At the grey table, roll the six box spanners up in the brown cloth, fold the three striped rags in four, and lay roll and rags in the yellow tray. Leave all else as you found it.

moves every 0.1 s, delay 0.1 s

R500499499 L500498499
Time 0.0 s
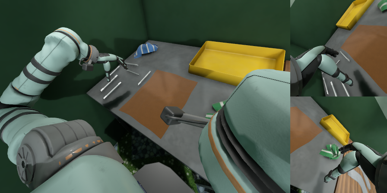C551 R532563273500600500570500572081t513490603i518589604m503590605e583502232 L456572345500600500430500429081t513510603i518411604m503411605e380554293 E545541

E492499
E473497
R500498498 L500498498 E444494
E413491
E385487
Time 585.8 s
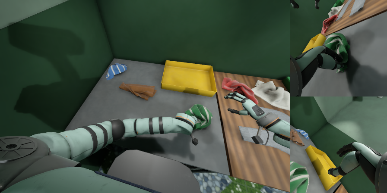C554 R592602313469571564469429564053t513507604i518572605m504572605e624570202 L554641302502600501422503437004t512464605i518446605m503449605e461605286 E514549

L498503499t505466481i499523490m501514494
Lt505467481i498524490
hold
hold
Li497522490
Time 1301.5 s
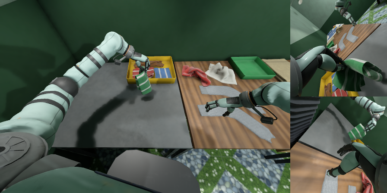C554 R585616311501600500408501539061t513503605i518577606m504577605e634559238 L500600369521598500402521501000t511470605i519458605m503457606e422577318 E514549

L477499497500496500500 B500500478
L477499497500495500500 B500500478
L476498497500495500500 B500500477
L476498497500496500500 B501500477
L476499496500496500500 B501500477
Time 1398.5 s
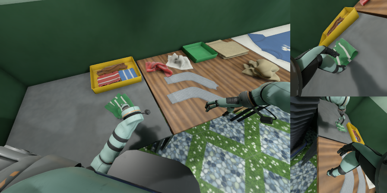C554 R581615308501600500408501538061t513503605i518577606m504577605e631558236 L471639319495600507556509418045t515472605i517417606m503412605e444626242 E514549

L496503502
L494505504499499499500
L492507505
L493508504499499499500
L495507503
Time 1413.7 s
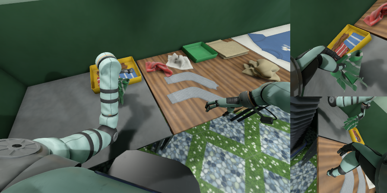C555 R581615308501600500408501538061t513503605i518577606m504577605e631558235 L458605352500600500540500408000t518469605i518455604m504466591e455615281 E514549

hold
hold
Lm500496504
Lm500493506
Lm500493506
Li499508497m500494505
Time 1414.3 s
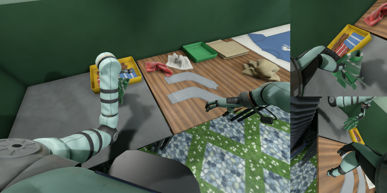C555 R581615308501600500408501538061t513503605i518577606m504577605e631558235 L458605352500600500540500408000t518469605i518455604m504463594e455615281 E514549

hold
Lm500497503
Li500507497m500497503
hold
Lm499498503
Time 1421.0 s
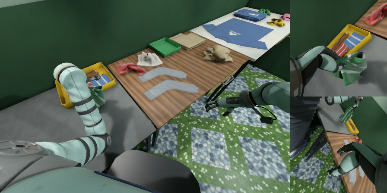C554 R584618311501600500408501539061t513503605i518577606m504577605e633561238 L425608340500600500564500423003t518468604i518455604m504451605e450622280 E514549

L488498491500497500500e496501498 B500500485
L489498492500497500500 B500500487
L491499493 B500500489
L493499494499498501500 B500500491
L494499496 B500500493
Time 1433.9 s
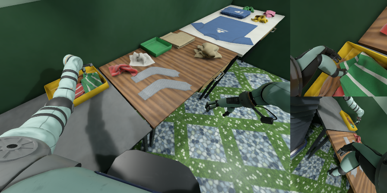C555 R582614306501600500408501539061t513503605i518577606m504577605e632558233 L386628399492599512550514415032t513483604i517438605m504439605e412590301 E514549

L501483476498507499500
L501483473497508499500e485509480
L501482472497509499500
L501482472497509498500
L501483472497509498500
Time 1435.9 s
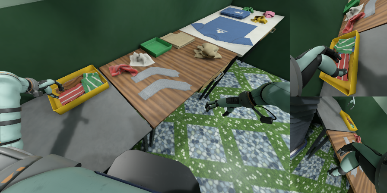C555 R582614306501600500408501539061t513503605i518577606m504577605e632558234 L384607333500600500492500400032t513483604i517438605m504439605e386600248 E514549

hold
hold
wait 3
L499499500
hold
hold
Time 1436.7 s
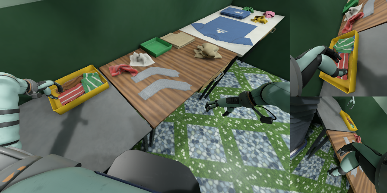C555 R582614306501600500408501539061t513503605i518577606m504577605e632558234 L384607332500600500491500400032t513483604i517438605m504439605e386600247 E514549

hold
R500500499 L500498499
R500503499e500508500 L500497498e499503503
R500507499e500515500 Le496504504
R500511499e501518501 Le493504503
R500513500e501519501 Le491504504
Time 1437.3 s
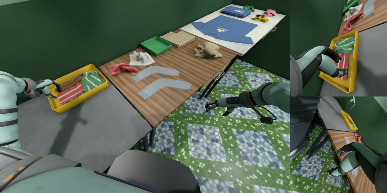C555 R582615306501600500408501539061t513503605i518577606m504577605e632560233 L383606331500600500491500400032t513483604i517438605m504439605e385600247 E514549

R500515499e502521501 Le490504504
R500517499e502522501 Le490504504
R501517499500500500500e502522502 L500497499e490504504
R501517499e503521502 Le490504504
R500516499e503519502 Le491504504
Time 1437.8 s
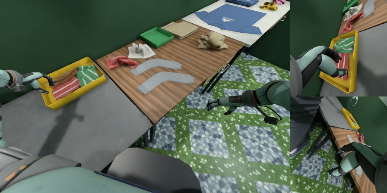C557 R580616305501600499408501539061t513503605i518577606m504577605e631564232 L382595331500600500491500400032t513483604i517438605m504439605e377593249 E514549

R500513499e502517502 Le493503504
R500510499e502515501 L500499499e495503503
R500507498e501512501 Le497503502
R500504498e501507500
R500500499e500504501
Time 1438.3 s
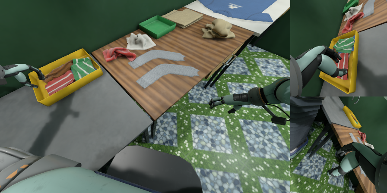C560 R578613297501600499408501538061t513503605i518577606m504577605e631560225 L379585321500600500492500400032t513483604i517438605m504439605e373584239 E514549

hold
hold
L500500500
L499502504501500500500t500499500
R500499499 L498504510503500499500t500494500i500503500m500502500
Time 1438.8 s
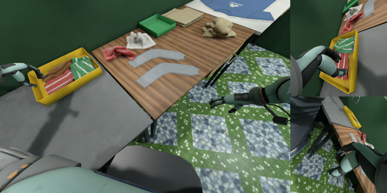C560 R578612296501600500408501538061t513503605i518577606m504577605e631560225 L379585322500600501492501400032t513483604i517438605m504439605e373584240 E514549

L497508518505500499500t500498500i500501500
L496512526508500500500t500497500i500502500
L495514532510500500500t501490498i500506499m500504499e521527524
L494515535511499499500t500499500i501500500m500501500e524528527
L494516535511499499500t500502500i501500500e524524526
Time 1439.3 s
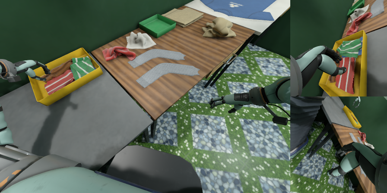C560 R578612296501600500408501538061t513503605i518577606m504577605e631560225 L376591336502599514492514401021t513476604i517443605m504442605e378593248 E514549

L495516533510499500500i500498501e523520524
L496513530509499500500e521515522
L497512527507499500500
L498511523506499500500
L499510520505499501500
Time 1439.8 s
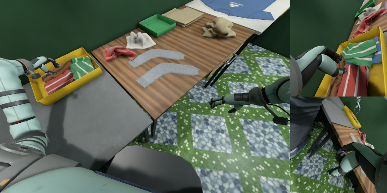C560 R578612296501600500408501538061t513503605i518577606m504577605e631559224 L374599353503596529494529404026t513480604i517441606m504442605e389602260 E514549

L500509520505499501500
L500509520505499500500
L499509519504499500500
L499509519504499500500
L500509520504499500500e512502516
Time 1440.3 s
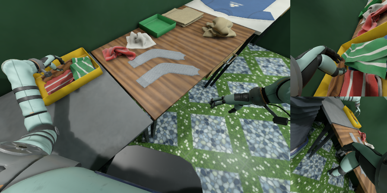C560 R578612296501600500408501538061t513503605i518577606m504577605e630559224 L373606366502593537495537407026t513480604i517441606m504442605e396604268 E514549

L500509519504499500500e512501516
L499508517504499500500
L499506515504499500500
L500504511
L500502506
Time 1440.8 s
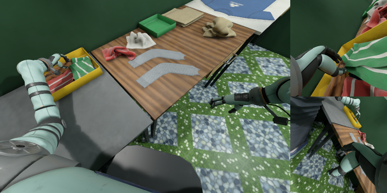C560 R578612296501600500408501538061t513503605i518577606m504577605e630559224 L373610376502590543497543410026t513480604i517441606m504442605e400603274 E514549

L500500502501500500500
hold
hold
hold
L500500499
L500501499
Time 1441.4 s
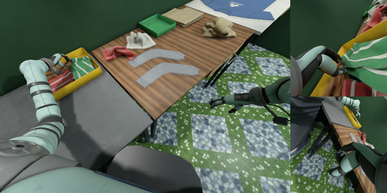C560 R578612296501600500408501538061t513503605i518577606m504577605e630559224 L373611377502590543497543410026t513480604i517441606m504442605e400603275 E514549

L500503500
L501504500
L501505500
L501505500
L502504501
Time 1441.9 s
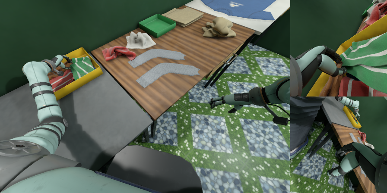C560 R578612296501600500408501538061t513503605i518577606m504577605e630559224 L373614377502590543497543410026t513480604i517441606m504442605e401604275 E514549

L502503501
L502501502
L502499504
L502499505
L503499505
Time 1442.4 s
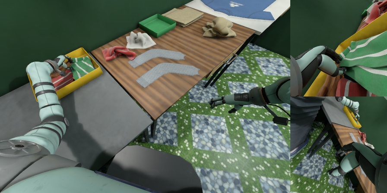C560 R578612296501600500408501538061t513503605i518577606m504577605e630559224 L374616379502590543497543410026t513480604i517441606m504442605e402604276 E514549

L503498504
L502498504
L501498503
L501498501
L501499500
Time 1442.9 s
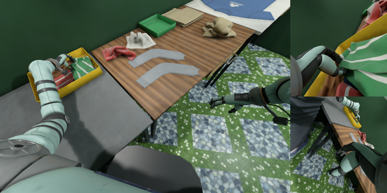C560 R578612296501600500408501538061t513503605i518577606m504577605e630559224 L375616382502590543497543410026t513480604i517441606m504442605e403602278 E514549

hold
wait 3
L500497499t500498500i500504500m500503500
L500496499t500496500i500506500m500505500
Li500506500
L500497499t500496500i500506499m500505500
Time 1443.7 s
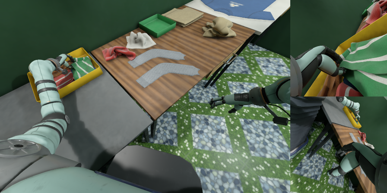C560 R578612296501600500408501538061t513503605i518577606m504577605e630559224 L375616382502590543497543410020t513477604i517445606m504445605e403602279 E514549

L500496499i500506499m500505500
L500496499t500497500i500505500m500505500
L500496499t500497500i500504500m500505500
Lt500497500i500504500m500505500
Lt500496500i500505500m500505500
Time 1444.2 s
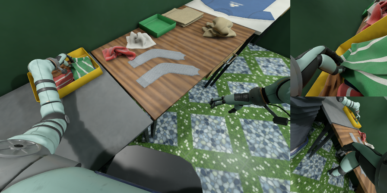C560 R578612296501600500408501538061t513503605i518577606m504577605e630559224 L375615382502590543497543410008t513473604i517452605m504452605e402602279 E514549

Li500505500m500505500
Lt499496500i500505500m500505500
Lt499496500i500505499m500505500
Lt500496500i500505498m500505499
Lt500495500m500504499
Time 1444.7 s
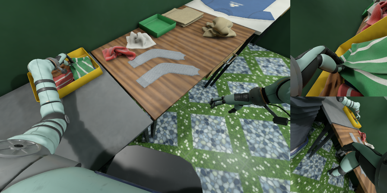C560 R578612296501600500408501538061t513503605i518577606m504577605e630559224 L375615382502590543497543410000t513470605i518457606m504458606e402602279 E514549

Lt500497499i500501500m500502499
Lt500491497i499504498m500503498
Lt501486495i499509497m500506497
L500497500t501483494i499510496
L500497501t501484494m501506497
L499497502
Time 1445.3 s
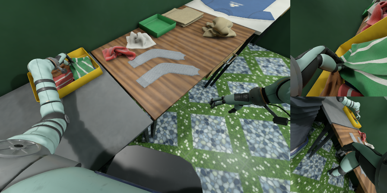C560 R578612296501600500408501538061t513503605i518577606m504577605e630559224 L375614382502590543497543410000t513468605i518459605m503461605e402602279 E514549

L498497503501501500500i498510496m501505498
L497496504
L496496505501501501500
L497496506
L497495506501501500500
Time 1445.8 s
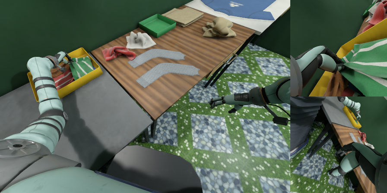C560 R578612296501600500408501538061t513503605i518577606m504577605e630559224 L374613385502590544495545411000t513468605i517459605m503462605e402600281 E514549

L497495505501502500500
L498496505
L498496506501501500500
L497496506501502500500
L498497505
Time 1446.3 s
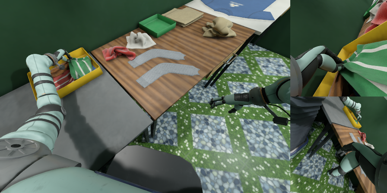C560 R578612296501600500408501538061t513503605i518577606m504577605e630559224 L372612389504589546492546411000t513468605i517460605m503462605e401596285 E514549

L498497504501501500500
L498496503
hold
L500498500500501500500
hold
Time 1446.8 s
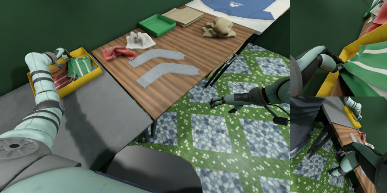C560 R578612296501600500408501538061t513503605i518577606m504577605e631559224 L371611391505589546491547412000t513468605i517460605m503462605e400592288 E514549

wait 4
L501498499
hold
hold
L500498498
L500498497
L498499497
L497500496
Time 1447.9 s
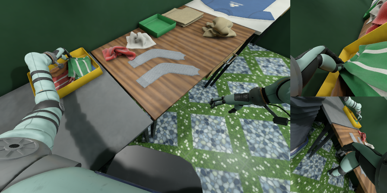C560 R578612296501600500408501538061t513503605i518577606m504577605e630559224 L371611391505589546490547412000t513468605i517460605m503462605e400592288 E514549

L497500496
L497500496
L498499497
L499499498
hold
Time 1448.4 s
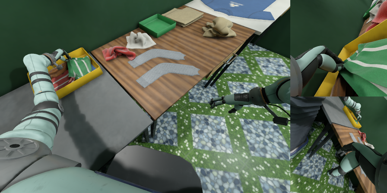C560 R578612296501600500408501538061t513503605i518577606m504577605e631559224 L370612390505589546490547412000t513468605i517460605m503462605e400593287 E514549

L500498498
hold
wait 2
Lt501491497i500503499m501498499
Lt500503499i501491501m500488501
Lt500511500i500484501m500481500
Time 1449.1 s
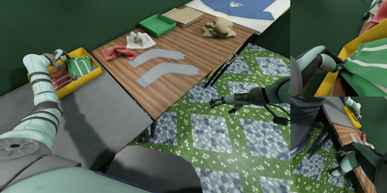C560 R578612296501600500408501538061t513503605i518577606m504577605e630559224 L369612390505589546490546412000t513468605i518459605m503460605e399593287 E514549

Lt500513500i500482500m500484500
Lm500489499
Lt500505500i500493499m500495500
Lt500501500
hold
hold
